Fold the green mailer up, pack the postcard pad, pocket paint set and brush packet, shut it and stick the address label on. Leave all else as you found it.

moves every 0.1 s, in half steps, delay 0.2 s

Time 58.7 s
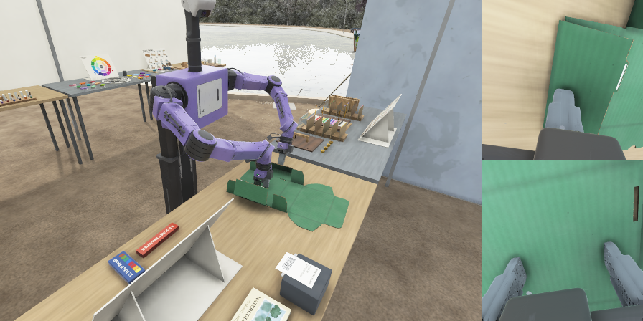C529 R528687503500600500453500412090e468604452 L557682556488596476453473416000e547593641

L507528501530508482500
L501516493526504483500
L500506489519502488500
L498504487
L500500489501500499500
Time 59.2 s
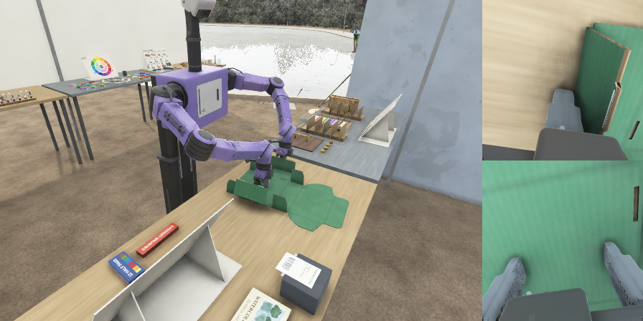C529 R528687503500600500453500412090e468604452 L559688559498600496447496415000e550593633

L498494490496500502500
L500484489492500506500
L498472487488500508500
L497462483483500512500
L494456478478502515500
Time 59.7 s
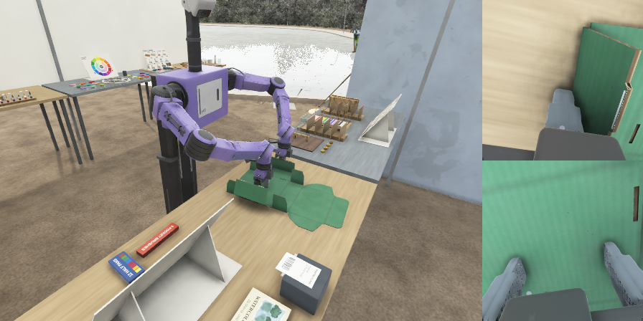C529 R528687503500600500453500412090e468604452 L559686558499600498447498415000e550592633

L489452471472500518500
L484448461468498520500e486498542
L477448448468494520500
L470454439472488515500
L466468430
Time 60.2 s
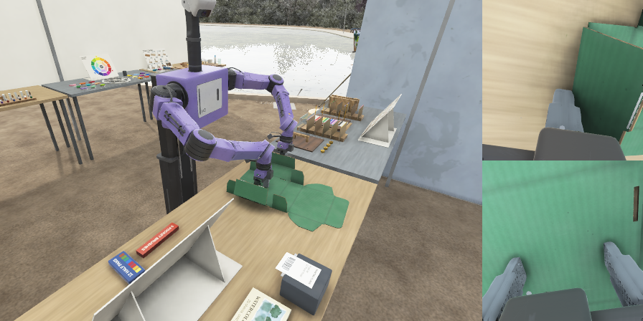C529 R528687503500600500453500412090e468604452 L557677555489598482449479416000e548590640

L466478430493492504500
L468488435503496500500
L472494442508498497500e518502440
L480500457e513502454
L492500479506500497500
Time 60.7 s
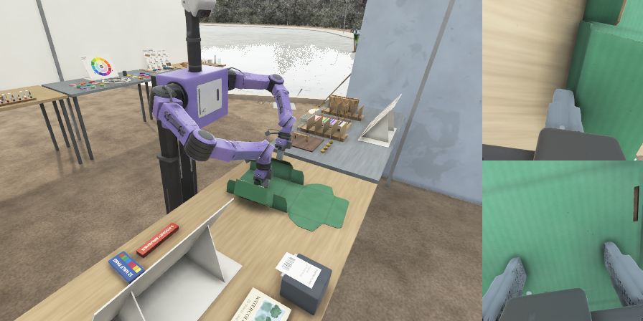C529 R528687503500600500453500412090e468604452 L550671543486596474455471416000e551589634

L517496526510500495500
L539490572515500492500
L556494607519500491500e483478566
L554500621521500489500e477482572
L513510616521500489500e474490569
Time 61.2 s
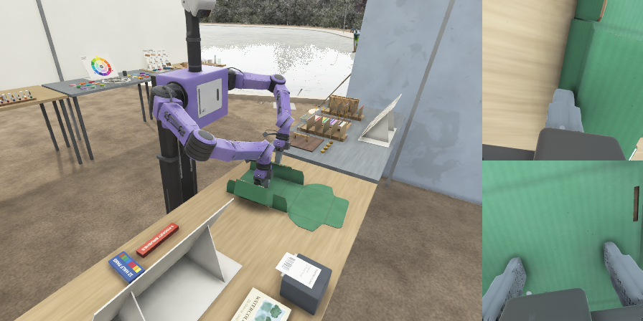C529 R528687503500600500453500412090e468604452 L551670545491598481454479414000e550587635

L462514599521500489500e475494559
L415516579519500491500e479500546
L389516561518500492500e486506530
L375516537514500494500
L369518517
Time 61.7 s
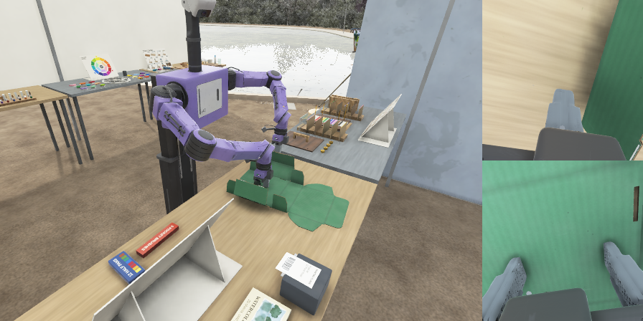C529 R528687503500600500453500412090e468604452 L548672566498600494453494412000e546586647

L367520493
L370522478503500500500
L384528463e529532413
L404536454e525542403
L433546449e517546409
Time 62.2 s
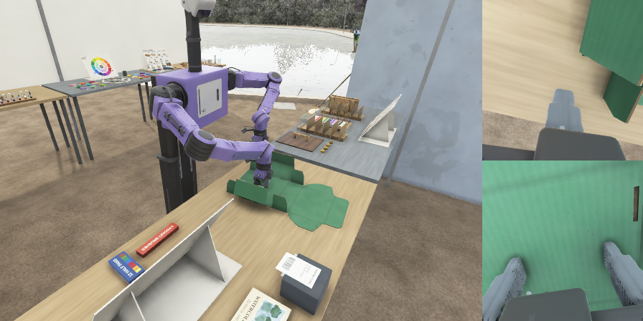C529 R528687503500600500453500412090e468604452 L522675567501600499453500412000e549590638

L461552448e510542419
L483540460e502534448
L493524475e500518470
hold
L503504494
